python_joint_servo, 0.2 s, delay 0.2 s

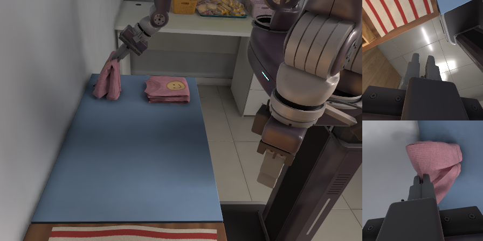R joints 21 62 -4 112 -25 -34 96, 563 -320 927, 68 0 -73, -73 0 -68, 4. L joints 46 -5 34 128 0 24 -80, 221 353 1050, -1 0 -100, -57 -82 0, 15. Torso joints 803. Base. Camera 410 660 1391, -9 -79 -60, -100 5 7
right.servo_j([0.359, 1.090, -0.063, 1.949, -0.442, -0.600, 1.677])
right.gripper.move(0.004)
left.servo_j([0.797, -0.095, 0.586, 2.242, -0.003, 0.413, -1.399])
left.gripper.move(0.015)
torso.move(0.803)
base.move(0.000, 0.000, 0.000)

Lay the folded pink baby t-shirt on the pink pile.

right.servo_j([0.387, 1.068, -0.019, 2.023, -0.421, -0.688, 1.616])
right.gripper.move(0.000)
